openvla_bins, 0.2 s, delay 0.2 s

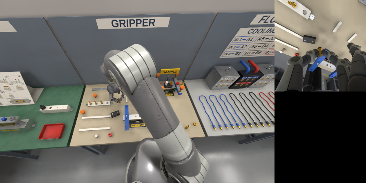R -140 60 837, 8 69 72, 85 -43 32, 6, tips 0 -17 176, 30 95 176, 0 13 178, -30 94 176. Base. Camera 1725, 0 -59 -80

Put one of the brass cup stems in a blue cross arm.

137 137 133 126 138 138 0 128 128 128 128 128 128 128 128 128 128 128 128 128 128 128
